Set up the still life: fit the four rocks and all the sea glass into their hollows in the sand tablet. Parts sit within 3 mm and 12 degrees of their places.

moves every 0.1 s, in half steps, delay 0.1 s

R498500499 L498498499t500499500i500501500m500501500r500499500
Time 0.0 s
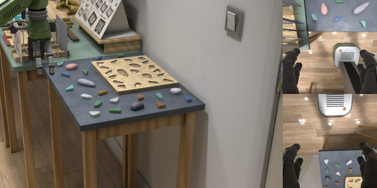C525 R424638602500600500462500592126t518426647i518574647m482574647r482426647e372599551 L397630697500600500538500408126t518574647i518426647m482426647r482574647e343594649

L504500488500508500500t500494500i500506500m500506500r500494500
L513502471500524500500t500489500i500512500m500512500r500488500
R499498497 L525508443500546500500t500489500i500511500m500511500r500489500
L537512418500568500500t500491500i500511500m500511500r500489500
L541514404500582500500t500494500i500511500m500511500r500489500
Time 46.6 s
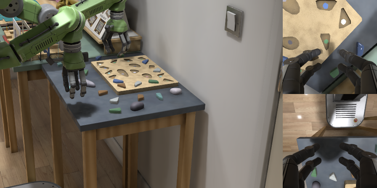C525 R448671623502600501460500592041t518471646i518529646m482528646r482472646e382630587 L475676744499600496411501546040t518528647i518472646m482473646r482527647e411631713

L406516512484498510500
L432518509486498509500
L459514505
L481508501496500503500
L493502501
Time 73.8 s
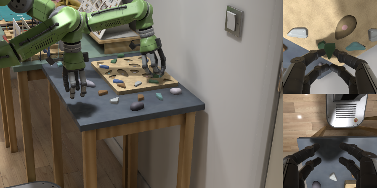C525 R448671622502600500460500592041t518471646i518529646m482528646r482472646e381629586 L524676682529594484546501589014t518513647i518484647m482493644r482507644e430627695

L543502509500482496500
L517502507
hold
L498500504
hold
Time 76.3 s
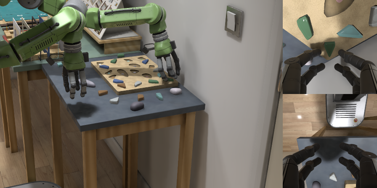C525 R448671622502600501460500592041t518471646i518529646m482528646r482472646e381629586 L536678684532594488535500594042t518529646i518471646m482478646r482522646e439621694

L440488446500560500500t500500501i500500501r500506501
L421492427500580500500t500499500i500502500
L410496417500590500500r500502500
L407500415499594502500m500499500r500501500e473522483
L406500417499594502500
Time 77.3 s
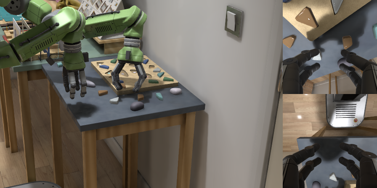C525 R448671622502600501460500592041t518471646i518529646m482528646r482472646e382629586 L491677644490594468595499469047t518531647i518469646m482469646r482531646e424630685

L444510457499558502500
L466508475499536502500
L483504489499516502500
hold
hold
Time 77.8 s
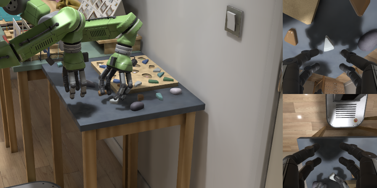C525 R448671622502600501460500592041t518471646i518529646m482528646r482472646e382629586 L480679636478594474576500435047t518531647i518469646m482469646r482531646e422629680

hold
L495514502500502500500t500494500i500505500m500505500r500495500
L495528502t500489500i500511500m500511500r500489500
L495524502t500488500i500512500m500511500r500488500
L496512503t500489500i500512500m500511500r500489500
L497506501t500497499i500505499m500504499r500495499
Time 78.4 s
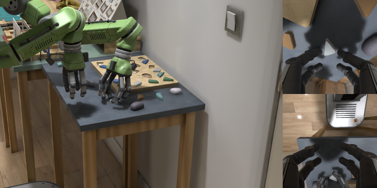C525 R448671622502600501460500592041t518471646i518529646m482528646r482472646e382629586 L479683636477594474576500435028t518521647i518477647m482478646r482522647e422631680

Lt500495497i500508497m500508497r500493497
Lt500495498
Lt500493499i500509498m500506499r500494499
Li500508498m500503500r500497500
hold
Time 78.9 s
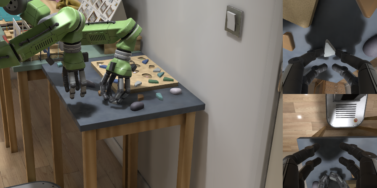C525 R448671622502600501460500592041t518471646i518529646m482528646r482472646e382629586 L479684636478594474576500435021t518518646i518481646m482488644r482512644e422631680

Li500509497
L497500501
L497492501
L495482504500498500500
L491470513500482500500
L483464527500462500500
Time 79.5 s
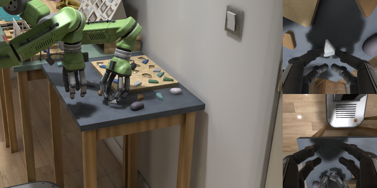C525 R448671622502600501460500592041t518471646i518529646m482528646r482472646e382629586 L479682636478594474576500435021t518518647i518481646m482489644r482511644e421631680

L472468549500438500500
L465476567500418500500
Re500498500 L463486575500410500500e404534545
L465496579499408502500
L470502583499406502500
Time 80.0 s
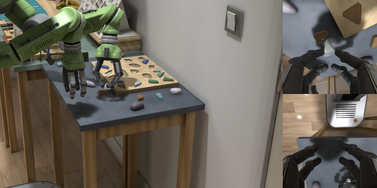C525 R448671622502600501460500592041t518471646i518529646m482528646r482472646e382629587 L473675650498594466600499492021t518518647i518481646m482490644r482511644e402637690

L473500585500406500500
L475500586502408501500
L478502590502408501500
L481502592500406500500
L485502594500406500500
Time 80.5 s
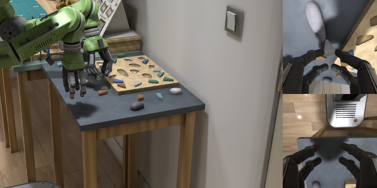C525 R448671622502600501460500592041t518471646i518529646m482528646r482472646e381629586 L466675674525594476569500572021t518518647i518481646m482490644r482511644e378640697

L487500595502408501500
L488502595502408501500
L490502596502406501500
L491502599502406501500
Re500498500 L494502601502406501500e522502498
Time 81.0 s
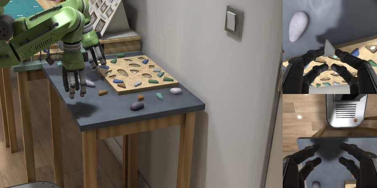C525 R447671622502600501460500592041t518471646i518529646m482528646r482472646e381629586 L463675701534594503487501599021t518518647i518481646m482490644r482511644e368638696

L496502597502408501500e536502501
L498506589502412501500e544498503
L501508580502420501500
L502508557502442501500
L500506534502464501500
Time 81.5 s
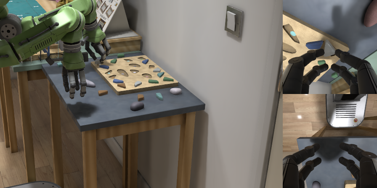C525 R448671622502600501460500592041t518471646i518529646m482528646r482472646e381628586 L462676727520594527417501556021t518518647i518481646m482490644r482511644e377638696

L500502513502484501500
hold
L500500500
L500500500500500500500
L500502500t500495498i500506498
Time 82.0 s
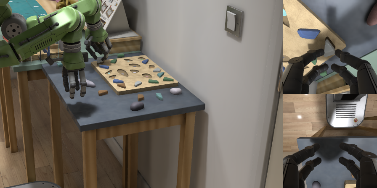C525 R448671622502600501460500592041t518471646i518529646m482528646r482472646e381628586 L462677732514594531409500542021t518518647i518481646m482490644r482511644e380637697

L499510502500496500500t500498499i500502499
L498518504500494500500t500501500i500499500m500499500r500501500
L499516502500496500500t500502500i500499500m500498500r500502500
Lt500502500i500499500m500497500r500503500
L498504499t500503500i500498500m500497500r500503500
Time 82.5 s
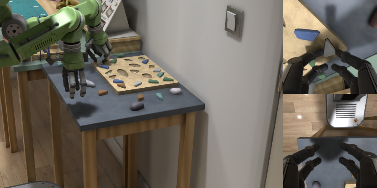C525 R448671622502600501460500592041t518471646i518529646m482528646r482472646e381628586 L462680732513594531408500539024t518519647i518479646m482488644r482512644e380638697

L498502499t500506500i500494500m500493501r500508501
L498496499t500513500i500486500m500486502r500514502
L496488500500498500500t501515500i500483500m500485502r500515502
L479484500500492500500t501508500i500490500m500488501r500511501
L457482500500484500500t500501500i500499500
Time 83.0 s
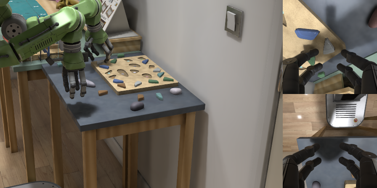C525 R448671622502600501460500592041t518471646i518529646m482528646r482472646e381628586 L461678732513594532407500538052t518533647i518465646m482474646r482527646e380638697

L428486500500472500500t500497500i500504500r500503500
L399494499500462500500
L386500499500458500500t500499500r500501500
L386502499500456500500e420484476
L394508499501458503500
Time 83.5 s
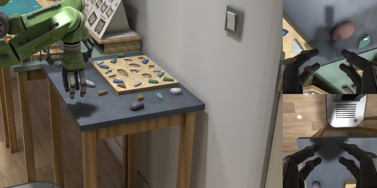C525 R447671622502600501460500592041t518471646i518529646m482528646r482472646e381628586 L436676732503594534400501508048t518532647i518468646m482469646r482531646e364634693

L408512499501464503500
L435512500499474502500
L460510499499484502500
L482506500501492503500
hold
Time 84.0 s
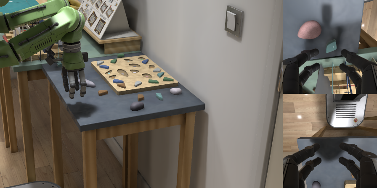C525 R447671622502600501460500592041t518471646i518529646m482528646r482472646e381628586 L417679732494594533402500482048t518532647i518468646m482469646r482531646e349630687

L500500500500500500500
hold
hold
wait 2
L503502499
hold
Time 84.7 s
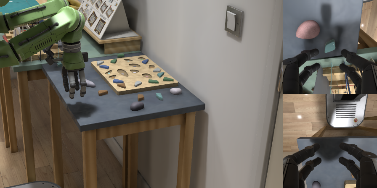C525 R447671622502600501460500592041t518471646i518529646m482528646r482472646e381628586 L417679732494594533402500482048t518532647i518468646m482469646r482531646e349630687

L502500501
hold
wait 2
L497516501500494500500t500494500i500505500m500505500r500495500
Re500498500 L496528503500488500500t500489500i500511500m500510500r500489500e504520500
Re500496500 L497524501500490500500t500488500i500512500m500511500r500489500e504524500
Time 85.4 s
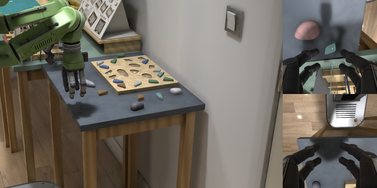C525 R447671622502600501460500592041t518471646i518529646m482528646r482472646e381628586 L417681732493594533402500479042t518528647i518470646m482472646r482528646e349630687

L500514500t500490500i500512500m500511500r500489500e502512501
Li500505500m500504500r500496500e500502500
Lt500500499i500499500m500504500r500496500
Lt500496498i500505498m500502499r500497499
Lt500493498i500510497m500507498r500493498
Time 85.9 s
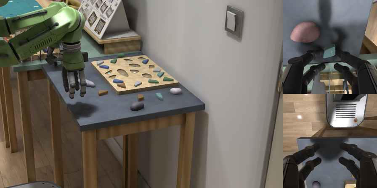C525 R447671622502600501460500592041t518471646i518529646m482528646r482472646e381628586 L417684732492594533403500476024t518519647i518479647m482483646r482517646e350633687

Lt500493498
Lr500496498
hold
L500498500
L500492500
L502482501500498500500
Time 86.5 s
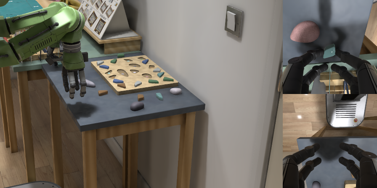C525 R447671622502600501460500592041t518471646i518529646m482528646r482472646e381628586 L417684732492594533403500476022t518518647i518480646m482489644r482510644e350633687

L508472502500494500500
L519466503500488500500
L546470506500470500500
L573478511499452502500
L595488513499442502500
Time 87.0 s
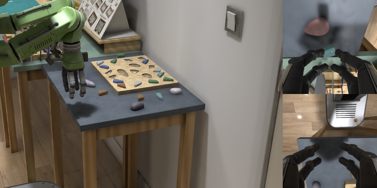C525 R447671622502600501460500592041t518471646i518529646m482528646r482472646e381628586 L422677733488594532407500464021t518518646i518480646m482489644r482510644e357632690

L605496515500438500500
L606500513501436498500
L607500511501436498500e630464541
L607500511501436498500
L609500512501436498500
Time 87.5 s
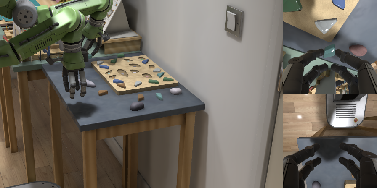C525 R448671622502600501460500592041t518471646i518529646m482528646r482472646e381628586 L449675736471594520442499419021t518518646i518480646m482489644r482510644e394623701

L610502510499436497500
L607502511499436497500
L599506509502438496500e607460542
Re502504501 L587508507502446496500e589478538
Re500498500 L563508506500460496500e560490527
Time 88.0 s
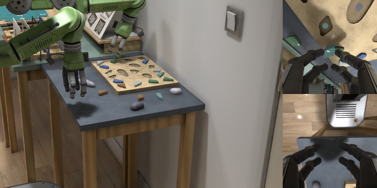C525 R448671623502600500460500592041t518471646i518529646m482528646r482472646e381628586 L478676738464593500498500400021t518518646i518480646m482489644r482510644e428609713

Re500494500 L537506503500476496500e534498518
L515506501501488498500t500493498i500510497r500499500
L502504501501496498500
hold
hold
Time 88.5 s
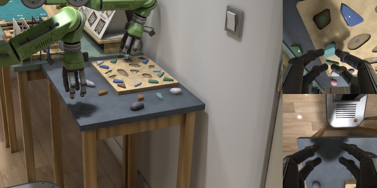C525 R448671622502600501460500592041t518471646i518529646m482528646r482472646e381628586 L488677739466594493520500402021t518518647i518481646m482489644r482510644e438607718

L498500499
hold
L496500498
hold
hold
hold
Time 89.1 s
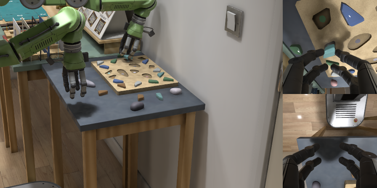C525 R448671622502600501460500592041t518471646i518529646m482528646r482472646e381628586 L488677739466594493519500402021t518518647i518481646m482489644r482510644e437608717

L498508499t500497499i500505499
L499516497500502500500t500501500i500501500
L499512497i500499500m500499500r500501500
L498504499500500500500t500501500i500498500m500498500r500502500
L497502501t500502500i500497500m500497500r500503500
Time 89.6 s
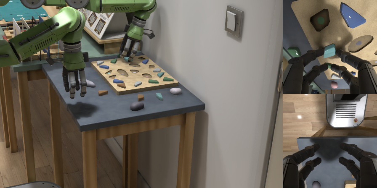C525 R448671623502600501460500592041t518471646i518529646m482528646r482472646e381628586 L488680738466594493519500402024t518519647i518480647m482489644r482510644e438609717

L497500501t500503500i500497500m500496500r500504500
L498494499t500509500i500490500m500488501r500512502
L496488495500502500500t500516500i500483500m500482502r500518503
L487482482499508497500t500511500i500488500m500484502r500517502
L475482462501516494500t500505500i500496500r500511501
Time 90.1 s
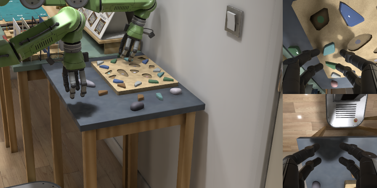C525 R448671623502600500460500592041t518471646i518529646m482528646r482472646e381628586 L488678738466594494517500402049t518532647i518467647m482474646r482525646e437608717

L457488435501524489500i500501500
L445492415501532485500t500499500i500502500m500498500e407542440
L437496404499536484500e397544442
L433498399498538486500r500501500e396536448
L434500398498538487500e397530455
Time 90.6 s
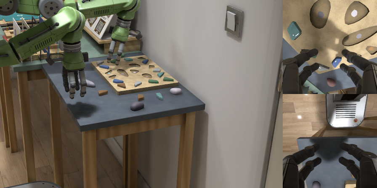C525 R448671622502600501460500592041t518471646i518529646m482528646r482472646e381627586 L475676717478598502490500401051t518533647i518466647m482467647r482532646e416617704

L434500398496538486500
L434502398494538486500
L435504400491538486500
L439508409490536488500
L445512419492532489500e433518503
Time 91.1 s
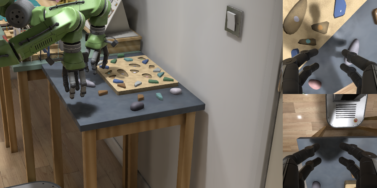C525 R447671622502600501460500592041t518471646i518529646m482528646r482472646e381628586 L456676688495600503453501412051t518533647i518466647m482467647r482533646e383624696

Re500502500 L462514439493524492500e453520507
L477512463493516496500
L489508483
L497504494498502499500
hold
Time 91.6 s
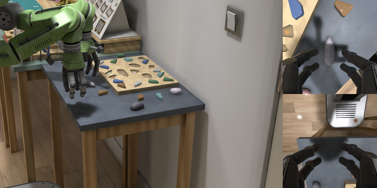C525 R448671622502600501460500592041t518471646i518529646m482528646r482472646e381628586 L450679679500600500442500419051t518533647i518467647m482467647r482533646e376627697

hold
hold
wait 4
L497520505t500494500i500505500m500505500r500495500
L494540511t500489500i500511500m500510500r500490500
L494536508t500487500i500512500m500512500r500488500
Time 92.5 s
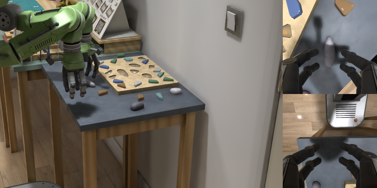C525 R448671622502600501460500592041t518471646i518529646m482528646r482472646e381628586 L450683680500600500442500419040t518527647i518471647m482471647r482528646e375628697

L496520503500500500500t500492500i500512500m500512500r500489500
Lt500494500i500505500m500505500r500496500
Lt500498500i500501500m500501500r500500501
Lt500495498i500506498m500505498r500495498
L499504502t500492497i500511497m500510497r500490497
Lm500510497
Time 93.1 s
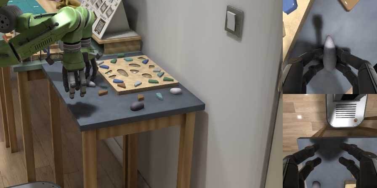C525 R447671622502600501460500592041t518471646i518529646m482528646r482472646e381628586 L449685680500600500442500419025t518520647i518479647m482479647r482521647e375629697

hold
Li500509497
L499500502
L499492502
L501482503
L517470511500508500500
L537462524500516500500
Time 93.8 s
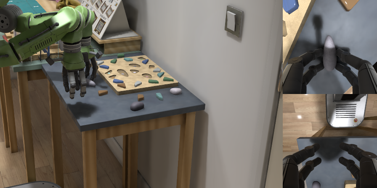C525 R448671622502600501460500592041t518471646i518529646m482528646r482472646e381628586 L449684680500600500441500419024t518519647i518479647m482480646r482520646e375629697

L562466541500526500500
L583476557500534500500
L593488564500538500500
Re500498500 L596496566500540500500e593508508
L589502563501538498500
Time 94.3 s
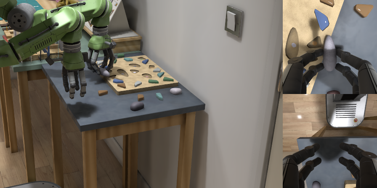C525 R448671622502600501460500592041t518471646i518529646m482528646r482472646e381628586 L467677692499600499423499437024t518519647i518479647m482480646r482520646e392627696

L576506553501534498500
L553506537501524498500
L531504523502514496500
L513502509502508496500
hold
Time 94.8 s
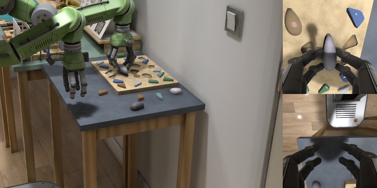C525 R448671623502600501460500592041t518471646i518529646m482528646r482472646e381628586 L485679705499600500409499459024t518519647i518479647m482480646r482520646e410627699

hold
hold
hold
hold
L496510498t500497499i500505499m500504499r500496499
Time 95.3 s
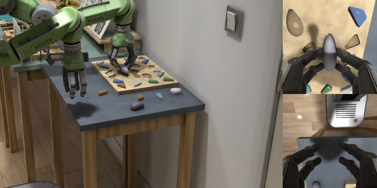C525 R448671622502600501460500592041t518471646i518529646m482528646r482472646e381628586 L486679705500600500408500461024t518519647i518479647m482480646r482520646e410628699

L497520496t500501500i500501500m500501500r500499500
L497514496i500499500m500499500r500501500
L498504499t500501500i500498500m500498500r500502500
Lt500502500i500497500m500497500r500503500
Lt500503500i500496500m500497500r500503500
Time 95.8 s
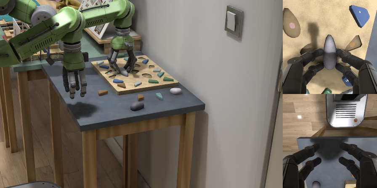C525 R448671622502600501460500592041t518471646i518529646m482528646r482472646e381627586 L486682704500600500408500461026t518521647i518479647m482479647r482522647e409629699

L497494501t500511500i500490500m500490500r500508500
L497488501t500517499i500483499m500483499r500514500
L500480500i500486500m500487500r500513500
L495478502500496500500t500506500i500493500m500493500
L472480506500478500500
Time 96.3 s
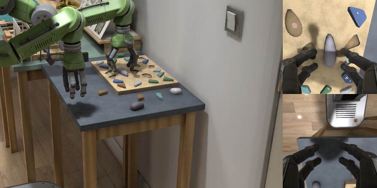C525 R448671622502600501460500592041t518471646i518529646m482528646r482472646e381628586 L486679705500600500408500460059t518538646i518463646m482463646r482535647e409628699

L444484511500456500500
L413492520500434500500
L389498527499418502500e398502496
L377500528499410502500e390502490
Re502508501 L378500526499408502500
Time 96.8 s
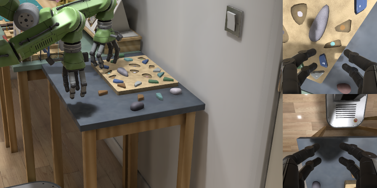C525 R448671622502600501460500592041t518471646i518529646m482528646r482472646e381627586 L465676710501600500443500418059t518537647i518462647m482463647r482537647e393627699

L382502526501408503500
L385504525501408503500e402496471
L396508522501412503500
L411514519501422503500
L438512515501444503500
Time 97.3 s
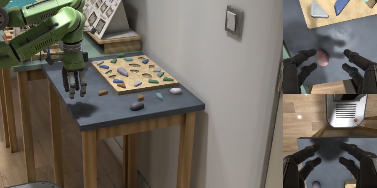C525 R447671622502600501460500592041t518471646i518529646m482528646r482472646e382629586 L434677716501600500525500403059t518537647i518462647m482463647r482537647e364626692

L461510509501466503500
L485506503500484500500
L497504501
L500502500
hold
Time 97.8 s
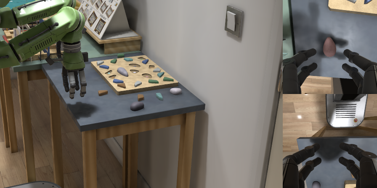C525 R447671622502600501460500592041t518471646i518529646m482528646r482472646e382629586 L427679718501600500546500411059t518537647i518462647m482463647r482537647e357625687

L500502500t500497500i500503500m500503500r500497500e502508501
Re500500500 L499520502t500492500i500508500m500508500r500492500e502522501
L499538502502504501500t500488500i500512500m500512500r500488500
L499534502t500488500i500512500m500512500r500488500
L499520502t500496500
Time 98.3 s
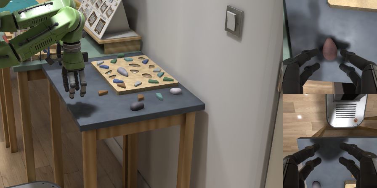C525 R447671622502600501460500592041t518471646i518529646m482528646r482472646e382629586 L427684718500600500545500410041t518528647i518471647m482471647r482529647e357629687

L500508500t500496499i500506499m500506499r500494499
L500502500t500493498i500508498m500508498r500492498
Lr500493498
Lt500492498i500509498m500506498r500494498
Li500510498m500504499r500496499
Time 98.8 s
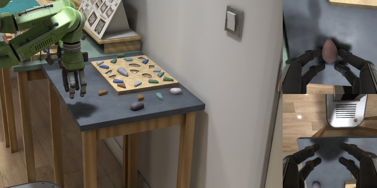C525 R447671622502600501460500592041t518471646i518529646m482528646r482472646e382629586 L427686718500600501545501410031t518523646i518476646m482483645r482517645e357629687

hold
hold
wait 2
L502498501
L502488501
L504476500498502499500
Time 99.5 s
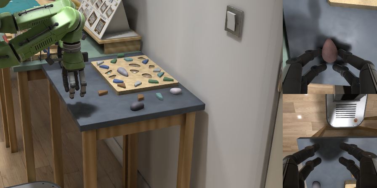C525 R447671622502600501460500592041t518471646i518529646m482528646r482472646e382629586 L427686718500600501544501410031t518523646i518476647m482486644r482514644e357629687

L518464496498514499500
L539456491500526500500
L571460485499542502500
L596472480499556502500
Re500498500 L611486477500564500500e597514535
